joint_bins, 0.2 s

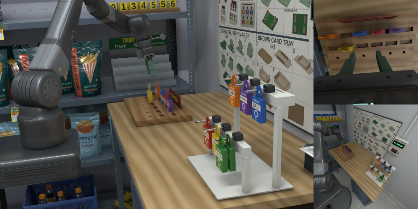R joints -53 48 63 -9 63 57, 517 445 180, 17 -1 -99, -1 -100 1, 48. Torso joints 525. Base. Camera 200 -1248 504, 19 95 -27, 98 -21 -6

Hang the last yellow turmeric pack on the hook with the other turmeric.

120 146 104 128 136 136 111 128 128 128 128
